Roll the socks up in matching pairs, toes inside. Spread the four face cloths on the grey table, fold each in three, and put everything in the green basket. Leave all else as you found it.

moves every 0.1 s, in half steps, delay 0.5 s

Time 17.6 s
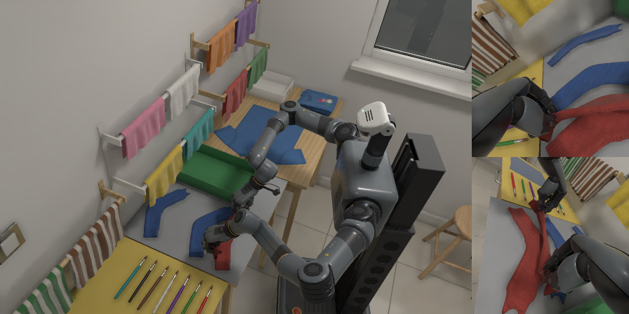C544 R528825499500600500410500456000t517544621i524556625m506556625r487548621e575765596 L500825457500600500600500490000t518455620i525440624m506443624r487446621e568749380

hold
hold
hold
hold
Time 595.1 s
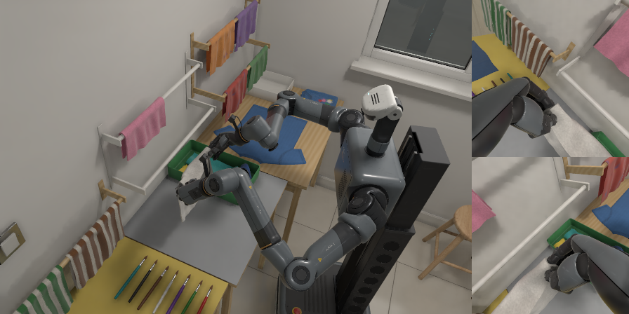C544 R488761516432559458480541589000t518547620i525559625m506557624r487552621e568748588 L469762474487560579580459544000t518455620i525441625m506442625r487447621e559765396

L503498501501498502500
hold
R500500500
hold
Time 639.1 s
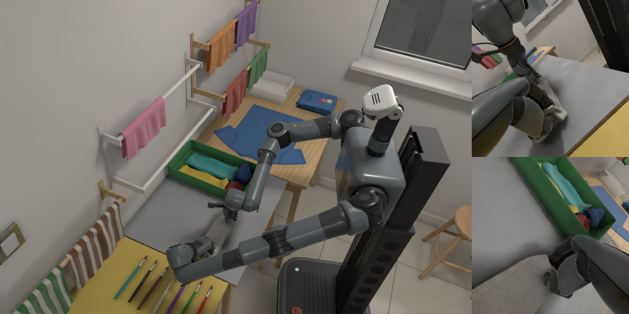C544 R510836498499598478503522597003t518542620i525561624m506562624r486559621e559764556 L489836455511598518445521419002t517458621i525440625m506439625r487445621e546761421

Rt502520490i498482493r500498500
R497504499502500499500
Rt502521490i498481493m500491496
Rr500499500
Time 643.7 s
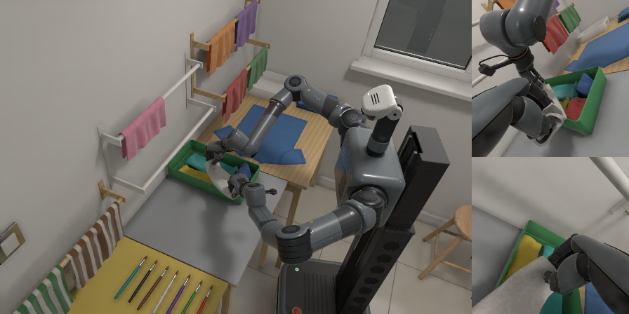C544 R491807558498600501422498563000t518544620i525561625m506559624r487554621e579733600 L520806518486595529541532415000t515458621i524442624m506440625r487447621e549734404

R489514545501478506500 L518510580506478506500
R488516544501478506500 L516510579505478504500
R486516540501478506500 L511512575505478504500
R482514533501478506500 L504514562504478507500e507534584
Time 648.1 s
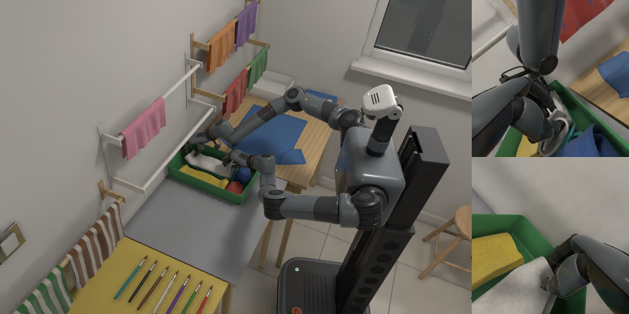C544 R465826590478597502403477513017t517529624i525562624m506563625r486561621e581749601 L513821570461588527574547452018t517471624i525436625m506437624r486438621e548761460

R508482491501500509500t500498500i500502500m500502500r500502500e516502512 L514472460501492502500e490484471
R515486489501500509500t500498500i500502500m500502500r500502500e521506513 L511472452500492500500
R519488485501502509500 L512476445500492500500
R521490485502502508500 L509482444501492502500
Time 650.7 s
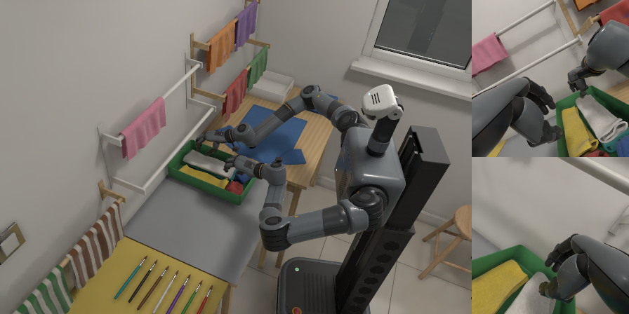C544 R482810576451587494415454527029t517524624i526570625m506570625r485570621e603753613 L513795532461582542581552474032t517477624i526429625m506429624r485429621e545751415

R513472471478508510500 L470466444526494492500e538492446
R509468472478508513500 L470466448522496494500
R506462471476508514500 L468466449522496494500
R506458471478510513500 L465464451522494494500
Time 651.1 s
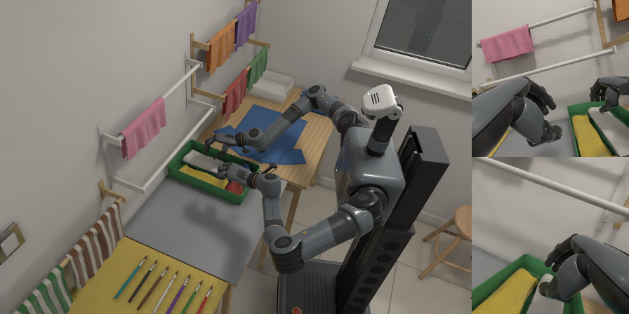C544 R491805567443581485421452539029t517524624i526570625m506570625r485570621e609754615 L506788518463573558585551490030t517477624i526430625m506430624r485430621e553750398

R506454471478510513500 L462464455519496493500
R504450470476510514500 L462464458519496493500e526508478
R501448469476510514500 L459464461522494494500e527530482
R500446468479510515500 L457464462522496494500e526536485
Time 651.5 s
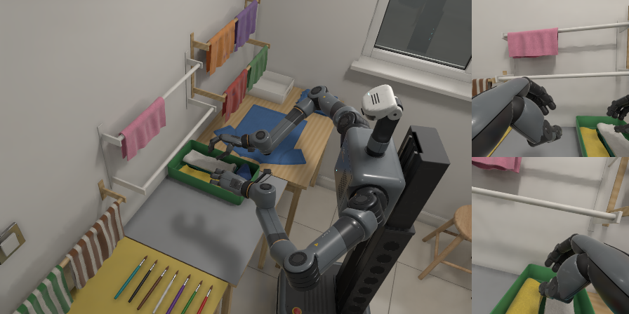C544 R494796560434570474430453554029t517524624i526570625m506570625r485570621e611756615 L498778504465562570589546503030t517477624i526430625m506430624r485430621e562748387

R498444469479510515500 L456464463520496495500e519538493
R498444469476508514500 L457464465520494495500e515538498
R496442470476510514500 L455464466522494494500e511538503
R494442469478510513500 L453464467520494495500e506532506
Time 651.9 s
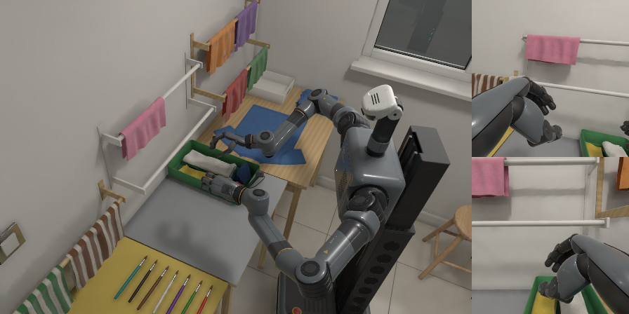C544 R494786554426559469438457566029t517524624i526570625m506570625r485570621e609760614 L491771496465554577590541512030t517477624i526430625m506430624r485430621e568750382

R490444467478510513500 L451464468520496495500e501528509
R488446468478510513500t500499500r500501500e466548464 L450462469522496494500e495522512
R483446471479508512500e463546459 L448462470519496493500e489510513
R476446475482508513500i500501500m500501500e456524461 L445462472518496494500i500499500m500499500e483500514
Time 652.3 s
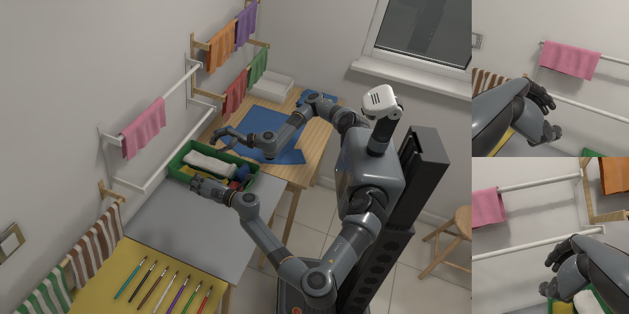C544 R494773547418545465447464577029t517524624i526570625m506570625r485570621e605764611 L481763488465542584592534521030t517477624i526430625m506430624r485430621e571758381

R464444477484506512500 L440462477518494494500e478494517
R451446480484506509500e448514454 L434462478518494494500t500501500r500499500e470494524
R443446482484508509500e446516446 L428462484519496496500e465492532
R437444483483508510500t500499500e446520434 L424462484519496496500e461488536
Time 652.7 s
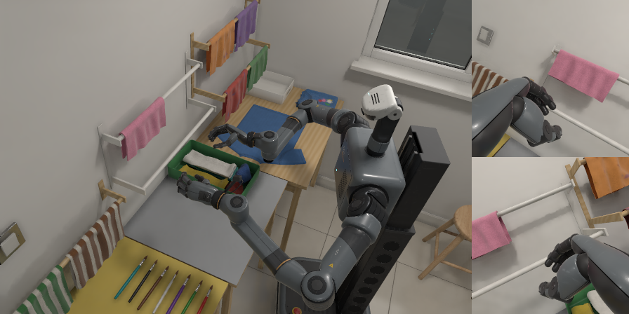C544 R492760540412531465456474586029t517524624i526570625m506570625r485570621e597772603 L470754481464530588592526529030t517477624i526430625m506430624r485430621e570762383

R432446486483506510500e447508436 L422462485518494494500e460486539
R436450489484506509500 L427464487518494494500e461486541
R462468494 L456476496e477492527
L487492501502498499500e493500511
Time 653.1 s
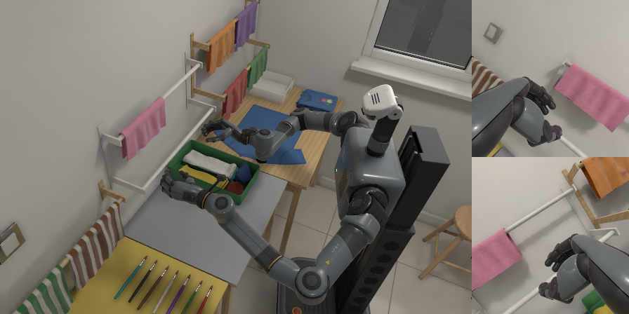C544 R482748536408519466463482591031t517523624i526571625m506571625r485571621e585775593 L456745476462519591592518534031t517477624i526429625m506429624r485429621e564760388

hold
L504498500
R500500500
hold
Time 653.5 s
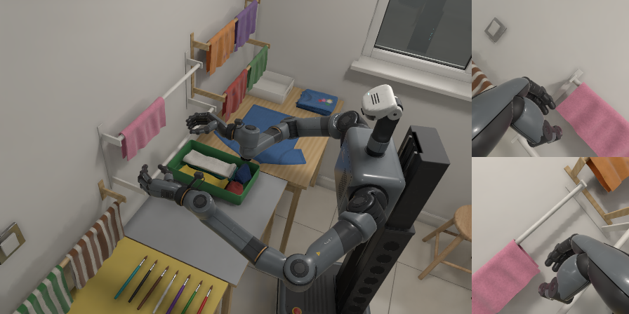C544 R468736533405509469468491594031t517523624i526571625m506571625r485571621e575775582 L439737473461509591592510539032t517477624i526429625m506429624r485429621e556757396

R498500501 L497504499
R498500501
hold
L500500500
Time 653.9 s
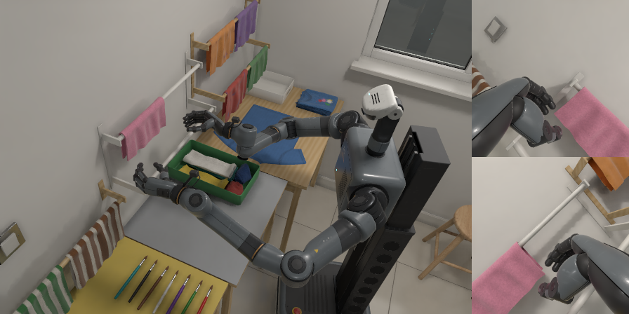C544 R468735533405509469468491594032t517523624i526571625m506571625r485571621e575774582 L440736473460509591591510539032t517477624i526429625m506429624r485429621e556757396

R500500500
hold
R489502504 L492500507
R467506510e493508481 L473502518
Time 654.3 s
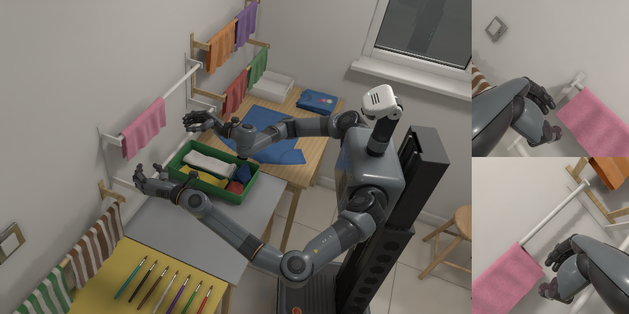C544 R468736533405509469468490594032t517523624i526571625m506571625r485571621e575774582 L439737473460509591591510539032t517477624i526429625m506429624r485429621e556757396

R452508514501502502500t500501500i500499500m500499500r500499500e490512471 L460504528t500499500i500501500m500501500r500501500
R451512515 L456504528
R458506515 L461502525498498501500t500497500
R464502514 L467498519498498501500t500499500
R469502514 L470498515i500501500r500501500
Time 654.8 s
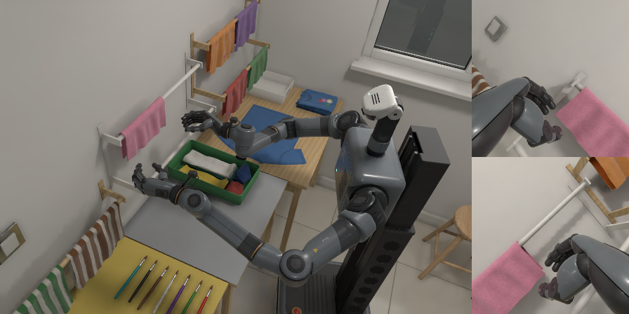C544 R464736534405509469468490594032t517523624i526571625m506571625r485571621e574775580 L437737475460509591591510539032t517477624i526429625m506429624r485429621e554757399

R470500513 L471500514
R472500512 L471502514m500501500
R476500511 L475502512
R483500507 L482500508
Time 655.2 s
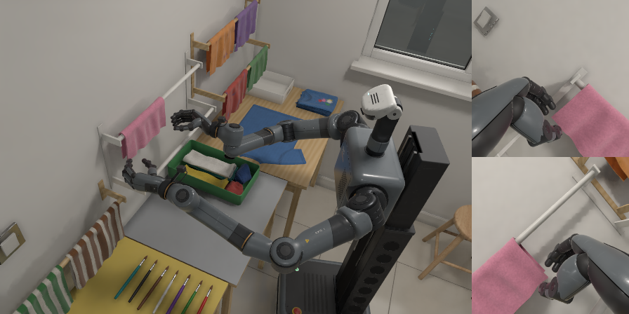C544 R453738537405509470469490595030t517523624i526570625m506570625r485570621e571774576 L427738481460509591591510539029t517475624i526430625m506430624r485430621e548756409

hold
hold
hold
hold
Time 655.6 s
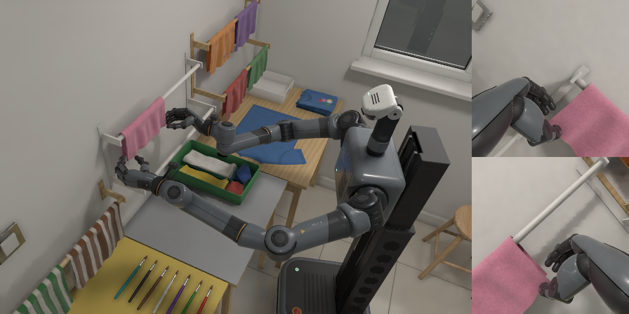C544 R448738540405509470469490595030t517523624i526570625m506570625r485570621e569772574 L421738483460509591591510539029t517476624i526431625m506431624r485430621e545753417

hold
R501500502
L501496502
R503498501
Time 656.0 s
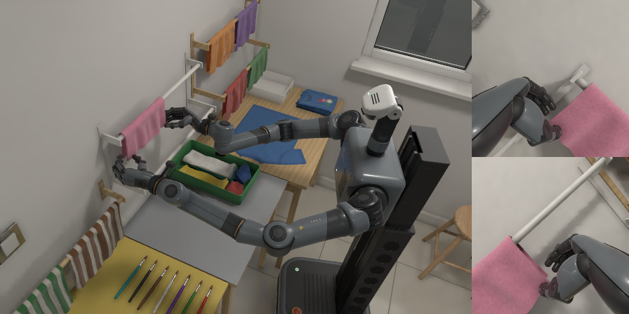C544 R447738540405509470469490595030t517523624i526570625m506570625r485570621e569772574 L420738484459509591591510540028t517476624i526431625m506431624r485431621e544752419

hold
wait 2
R497500490t500501500i500499500m500499500r500499500 L506500506t500498500r500501500
R493500483t500503500i500498500m500498500r500498500 L511500515t501494499i500503500m500501500r500502500
R492500482t501505499i500497500 L512498516t500498500i500501500m500501500
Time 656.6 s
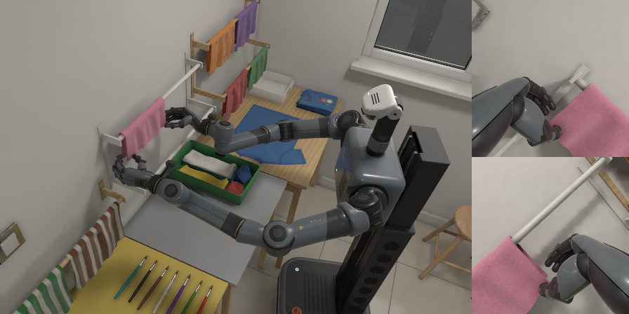C544 R447738540405509470469490595030t517523624i526570625m506570625r485570621e569772574 L421737484459509591591510540028t517476624i526431625m506431624r485431621e544752419

R493498481t500502500i500498500m500498500r500497500 L511498515t501492498i500504499m500502499r500503500
R493498483t500505499i500498499r500497500 L508500514t499500500i500502500m500502500
R494500485t501511497i500494498m500496499r500496500 L508500514t500497500i500502500m500501500r500505500
R493500488t500503500i500496500m500496500r500497500 L507500512t501489497i499506498m500503499
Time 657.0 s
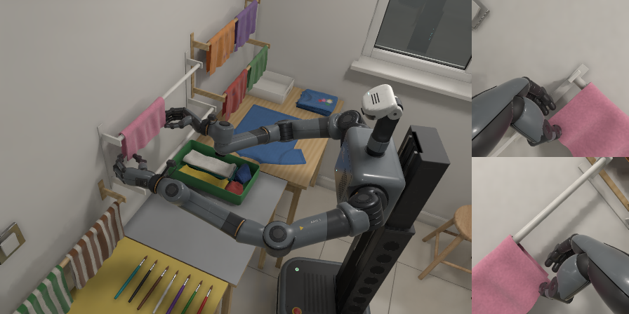C544 R446738538405509470469490595028t517524624i526569625m506569625r485569621e568772573 L422738485459509591591510540026t517474624i525431625m506431624r485431621e545753419

R495500491t500504499i500497500m500498499r500496500 L505500509t503476492i499514496m500507498r500504500
R498500492t499495502i500503502m500499501 L504498507t503471487i499517494m500509497
Rt500500501i500497500m500496500r500497500 Lt502479491m500508498r500502500
Rt501507499i500496499m500497500r500497500 Li499513496m500506499r500503500
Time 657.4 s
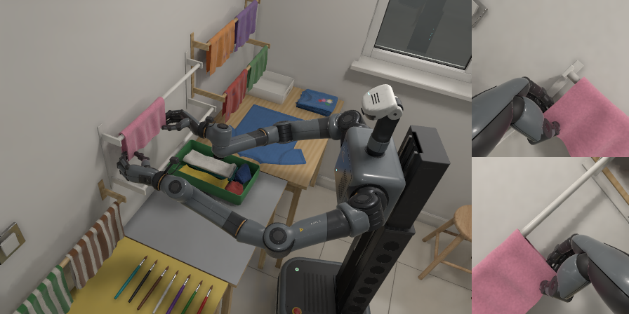C544 R445738534405509470469490595015t517533622i525564623m506566624r486565621e567771570 L424738489459509591591510540020t517470623i525435624m506433624r486436621e545755419

Rt502518494i499489496m500494498r500496500
R500498500t500500501i500499500m500498500 L501500502t503483492i499515495m500505499r500503500
Rt499498502i500500502m500496501r500495500 Lt503481491i499516494m500506498r500504500
Rt499491503i500506502r501494500 Lm500506498
